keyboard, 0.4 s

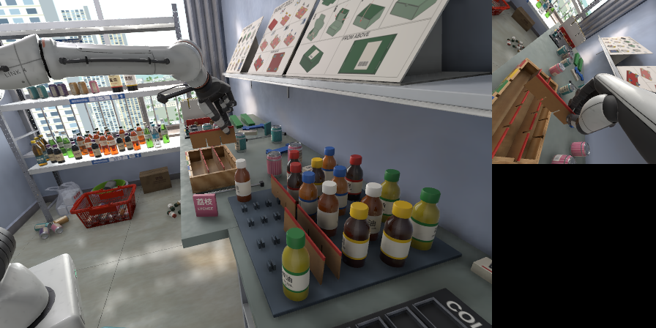R -89 205 825, 37 91 16, -8 -14 99, 0, tips 21 56 176, 34 75 177, 9 74 177, -14 60 79, -31 59 72. Base. Camera 1219, -3 39 92, 100 8 0

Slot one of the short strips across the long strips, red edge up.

> a35 f6 w74 k1 q13
